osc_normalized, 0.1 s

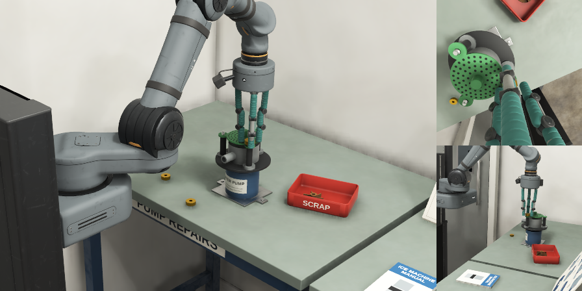R 557 -35 180, -1 0 -100, 28 -96 0, 34. Base. Camera -686 -1116 912, 66 63 -42, 70 -72 2

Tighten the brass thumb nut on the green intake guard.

[-0.001, 0.001, -0.002, 0.006, -0.002, 0.354, 0.46, 0.000, 0.000, 0.000]
